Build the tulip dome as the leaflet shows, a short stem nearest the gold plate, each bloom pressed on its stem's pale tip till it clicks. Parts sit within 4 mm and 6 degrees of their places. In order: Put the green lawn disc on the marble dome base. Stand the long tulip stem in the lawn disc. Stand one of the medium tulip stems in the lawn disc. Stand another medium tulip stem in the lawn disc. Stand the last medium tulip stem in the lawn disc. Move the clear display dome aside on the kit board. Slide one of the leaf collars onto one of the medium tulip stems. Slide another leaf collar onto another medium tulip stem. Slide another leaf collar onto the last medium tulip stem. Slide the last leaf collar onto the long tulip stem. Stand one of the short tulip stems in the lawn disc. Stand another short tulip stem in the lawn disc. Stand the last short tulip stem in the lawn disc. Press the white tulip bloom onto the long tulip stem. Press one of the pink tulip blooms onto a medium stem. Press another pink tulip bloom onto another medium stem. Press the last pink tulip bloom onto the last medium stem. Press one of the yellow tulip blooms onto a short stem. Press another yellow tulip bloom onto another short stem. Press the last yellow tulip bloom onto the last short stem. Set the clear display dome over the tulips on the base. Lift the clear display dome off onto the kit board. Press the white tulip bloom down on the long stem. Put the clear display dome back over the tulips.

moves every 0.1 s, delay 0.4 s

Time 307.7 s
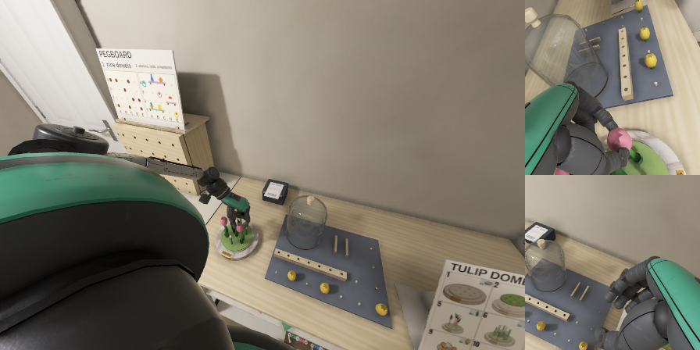C539 R599560281460591512529500596030t515524625i521569626m504570625r488570622l472572609e611554175 L477643350499597474400500503010t516470625i515435625m507455562r490457556l478458551e409544320 E542538

Lt500494499i500505499
L500501499t500500501i500501500
Lt500501500i500499500
Lt500501500i500498500
Lt500502499i500498500
Lt500503500i500497500
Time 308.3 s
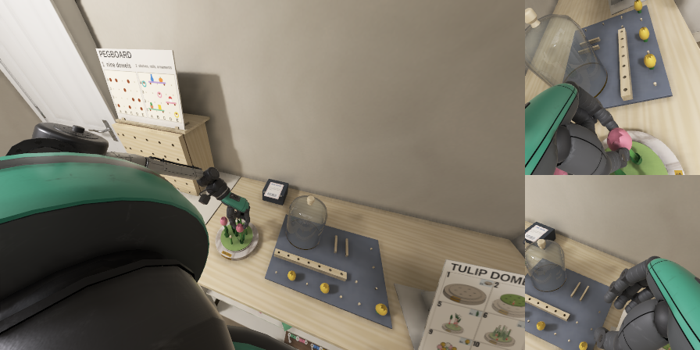C539 R599560281460591512529500596030t515524625i521569626m504570625r488570622l472572609e612554175 L477643350499597474400500503011t516471625i515435625m507455562r490457556l478458551e409544320 E542538

Lt499506500i500495500m500501504r500502503l500501503
Li500496500m500502507r500501503
Lt499503500i500498500m499501508r500502507l501502506
Lm499501507r500501504l500501504
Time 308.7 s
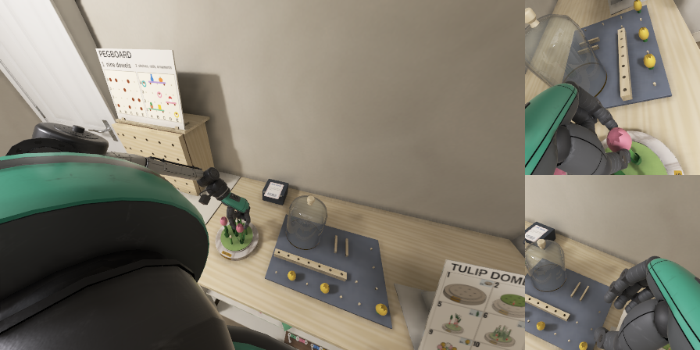C539 R599560281460591512529500596030t515524625i521569626m504570625r488570622l472572609e612554175 L477643350499597474400500503015t516473625i515432625m507455562r490457556l478458551e409544320 E542538

L499495499m499500505l500500503
L498486496m500500502r500500502l500500502
L501482492t500501500i500499500m500500502
L510484487498499500500r500500502
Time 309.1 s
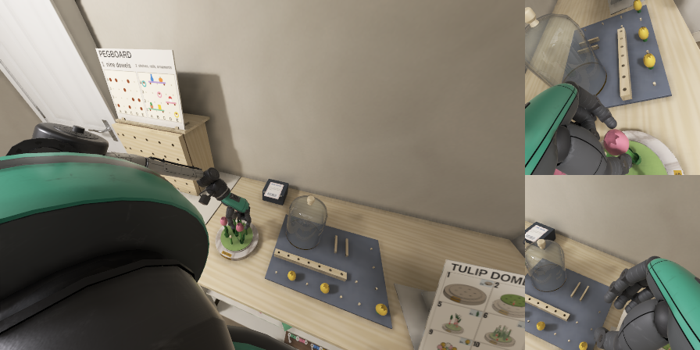C539 R599560281460591512529500596030t515524625i521569626m504570625r488570622l472572609e612554175 L477644350499597474400500503021t515478625i515428625m506456570r490459561l478460555e409544320 E542538

L523490481496497500500r500500502l501500501
L536494474494495500500
L544496468492493499500
L548496465491493499500r500501501l500501501
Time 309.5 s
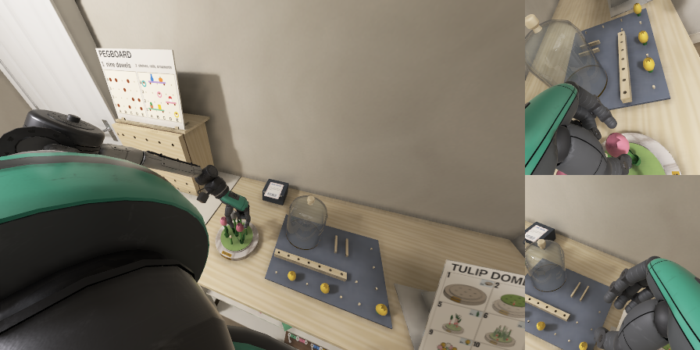C539 R599560281460591512529500596030t515524625i521569626m504570625r488570622l472572609e612554175 L477639348499597474400500503021t515478625i515428625m506457573r490459563l478460558e409536320 E542538

L548495465492493499500
L549495465492493499500
L548496466492492499500
L549497466492492499500
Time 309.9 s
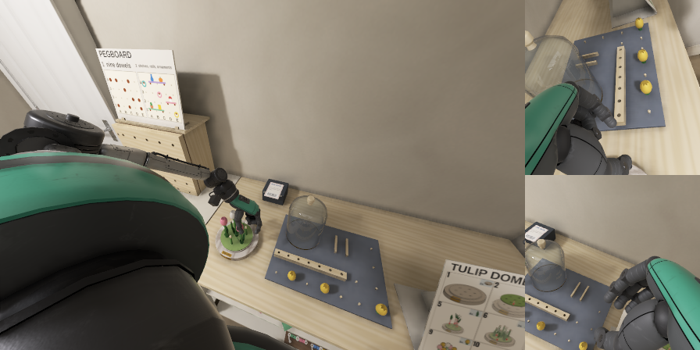C539 R599560281460591512529500596030t515524625i521569626m504570625r488570622l472572609e612554175 L491636337501594466400500496022t515479625i515427625m506457574r490459565l479460559e409544320 E542538

L549499468492492498500
L551504472491492498500
L553511477491493498500
L554516483492493498500
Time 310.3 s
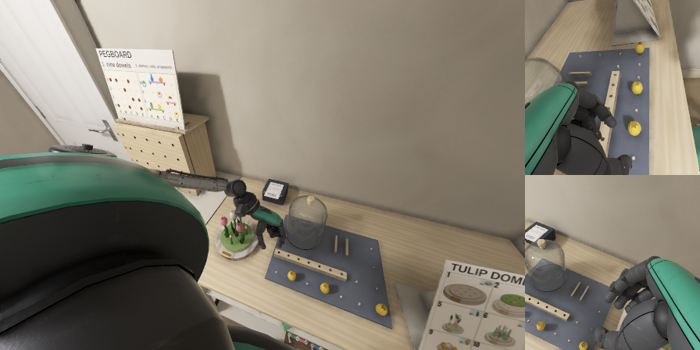C539 R599560281460591512529500596030t515524625i521569626m504570625r488570622l472572609e612554175 L511634323505590456401499486022t515479625i515427625m506457574r490460566l478461560e412560318 E542538

L553520486492492497500
L553523490493492497500
L553526491493492497500
L553526493493492497500
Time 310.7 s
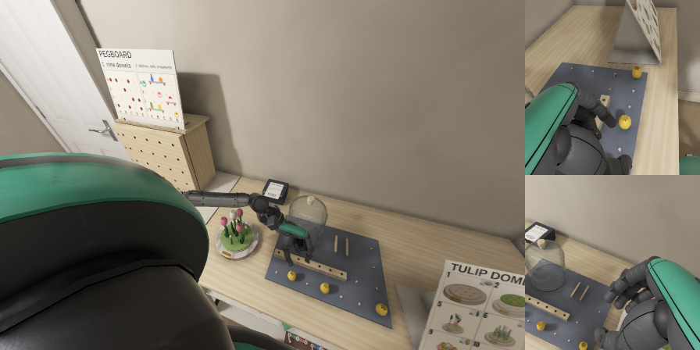C539 R599560281460591512529500596030t515524625i521569626m504570625r488570622l472572609e612554175 L532636312512584446403499477022t515479625i515427625m506457574r490460566l478461560e424579317 E542538

L552527493493492497500
L551527494493493497500
L551527494493493497500
L551527494494492497500
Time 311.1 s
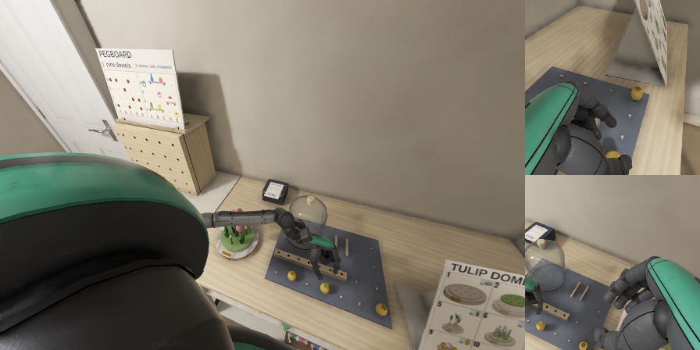C539 R599560281460591512529500596030t515524625i521569626m504570625r488570622l472572609e612554175 L554645307521577439405500467022t515479625i515427625m506457574r490460566l478461560e442594312 E542538

L545524495495492497500
L533519496496494498500
L520513499498496498500
hold
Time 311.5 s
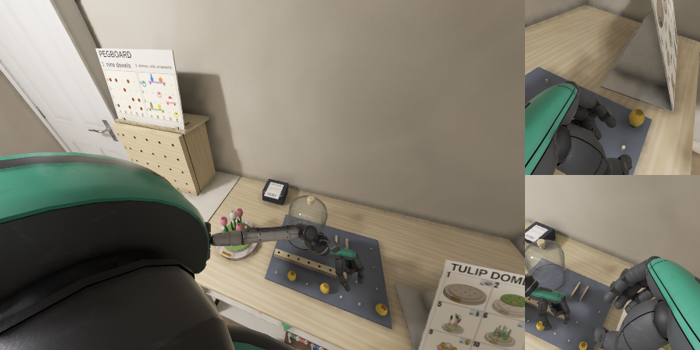C539 R599560281460591512529500596030t515524625i521569626m504570625r488570622l472572609e612554175 L575655304529569433409499459022t515479625i515427625m506457574r490460566l478461560e463601305 E542538

hold
hold
hold
hold
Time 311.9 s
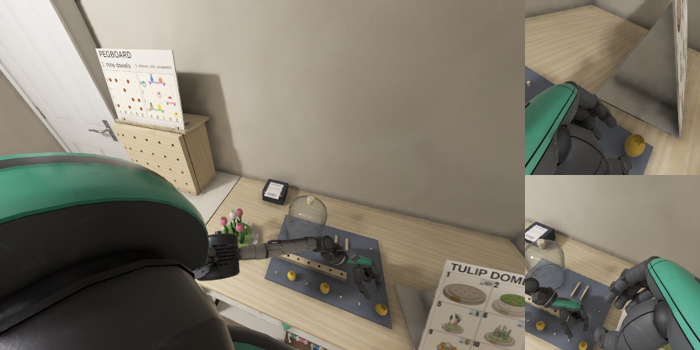C539 R599560281460591512529500596030t515524625i521569626m504570625r488570622l472572609e611554175 L588661302535564432411500454022t515479625i515427625m506457574r490460566l478461560e474602300 E542538

hold
L503504494
L506509488
L509513482
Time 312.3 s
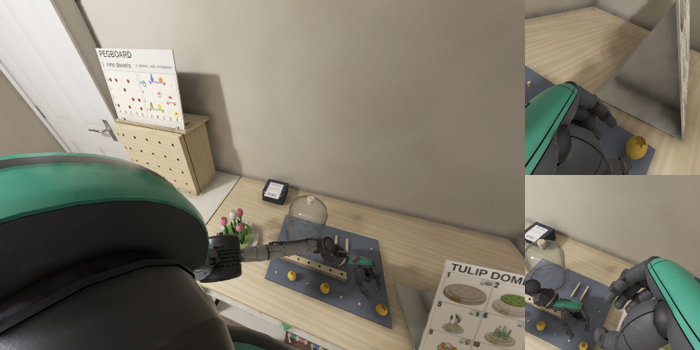C539 R599560281460591512529500596030t515524625i521569626m504570625r488570622l472572609e611554175 L588661303536564433412500453022t515479625i515427625m506457574r490460566l478461560e474602300 E542538

L509514482
L508513484
L506510488
L503506494
L501502498500499501500
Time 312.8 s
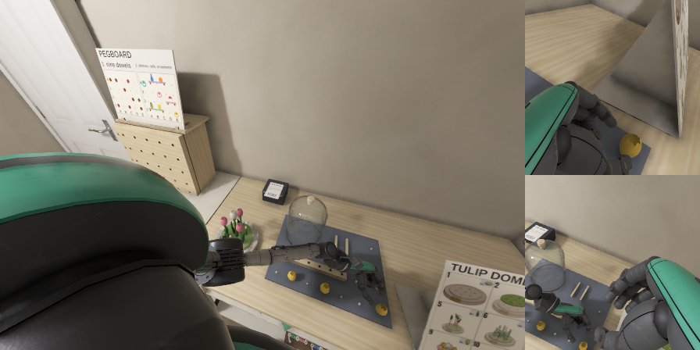C539 R599560281460591512529500596030t515524625i521569626m504570625r488570622l472572609e612554175 L591665298536564432412500453022t515479625i515427625m506457574r490460566l478461560e478603296 E542538

L500500500
L500499500500500500500t500496500i500503500
Lt500494500i500505500
L500500500t500494500
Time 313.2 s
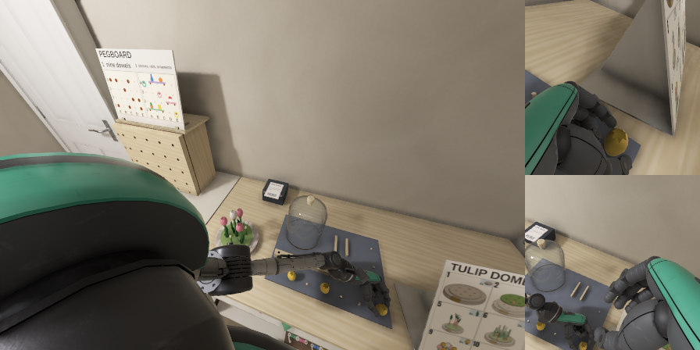C539 R599560281460591512529500596030t515524625i521569626m504570625r488570622l472572609e611554175 L593669294536564433412500453022t515479625i515427625m506457574r490460566l478461560e481603294 E542538

Lt500494500i500505500
Lt500494500i500505500
Li500505500
Lt500499499i500502499
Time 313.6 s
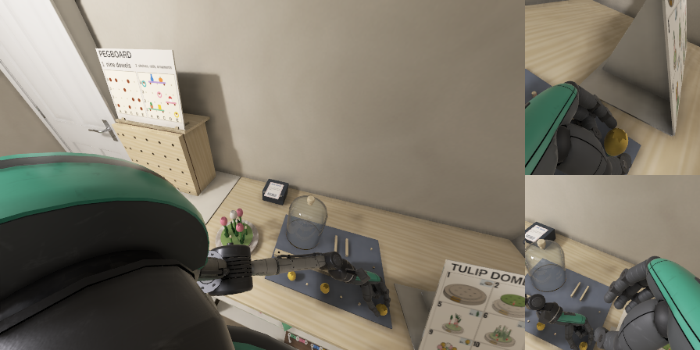C539 R599560281460591512529500596030t515524625i521569626m504570625r488570622l472572609e611554175 L593669294536564433412500453016t515475625i515430626m506457574r490460566l478461560e481603294 E542538

Lt500495498i500506498m500500499l501500499
Lt500490497i501510497m500500497r500500497l501500497
Lt501487496i502511497
Lm500500497r500500497
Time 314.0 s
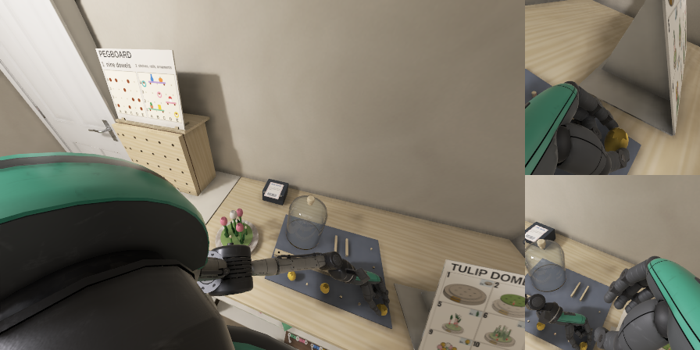C539 R599560281460591512529500596030t515524625i521569626m504570625r488570622l472572609e611554175 L593669294536564433412500453010t515471625i515433626m506457574r490460566l478461560e481603294 E542538

Lt501488497m500500497r500500497l501500497
Lt501489497i501511497m500500497
Lm500500497r500500497
Lm500500497r500500497l500500498
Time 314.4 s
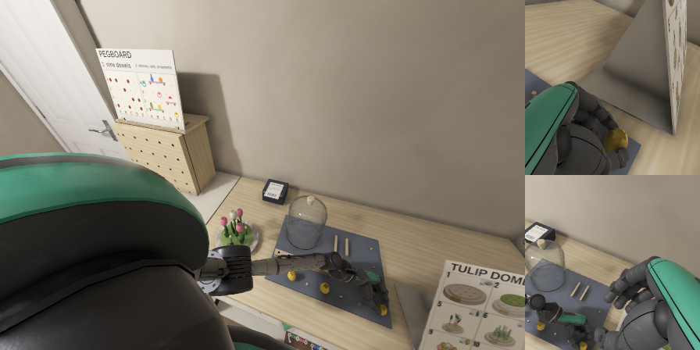C539 R599560281460591512529500596030t515524625i521569626m504570625r488570622l472572609e611554175 L593669294536564433412500453009t515469624i516435625m506457571r490460563l479461557e481603294 E542538

hold
L500494500m500500497r500499497l500499498
L500485500
L495476504
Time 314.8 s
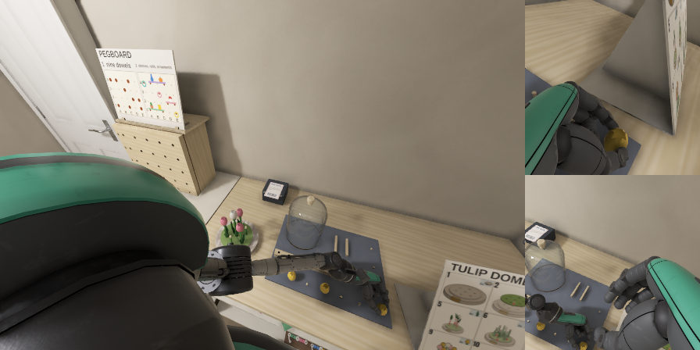C539 R599560281460591512529500596030t515524625i521569626m504570625r488570622l472572609e611554175 L593669294536564433412500453009t515470624i516435625m506457567r490460560l479461554e481603294 E542538

L484470511500499500500m500499498r499499499l500499499
L473466517e459496523
L465463521499499500500e454493525
L462461524499499500500m500499499r500498499l500499499
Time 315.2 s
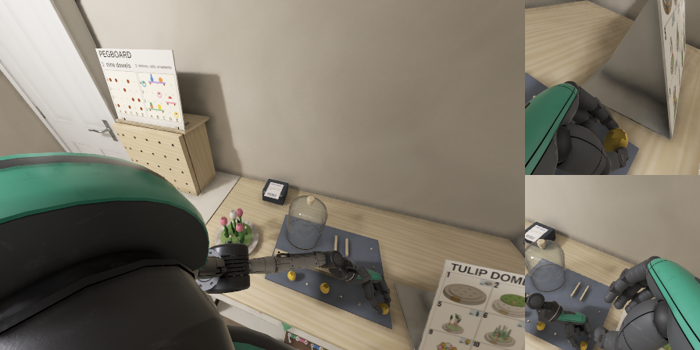C539 R599560281460591512529500596030t515524625i521569626m504570625r488570622l472572609e611554175 L592664294536565433412500453009t515470624i516435625m506457565r491460557l479460552e477603297 E542538

L460461525499499500500
L461461526500499499500
L460461525499499499500
L460463526499499500500
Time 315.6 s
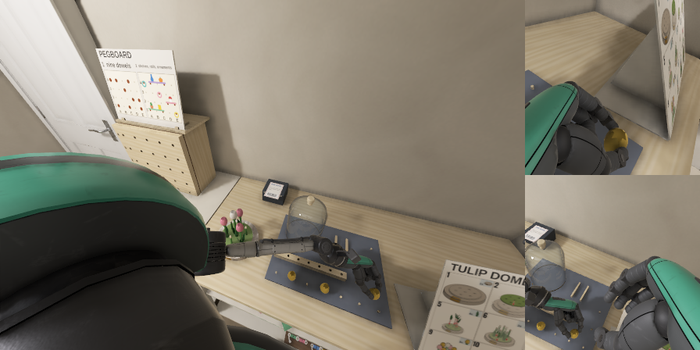C539 R599560281460591512529500596030t515524625i521569626m504570625r488570622l472572609e612554175 L580650302537565433413499451009t515470624i516435625m506455563r490459557l478459551e460601305 E542538

L458466527499499500500
L455472530499499500500
L452479531500499500500
L450487532500499500500
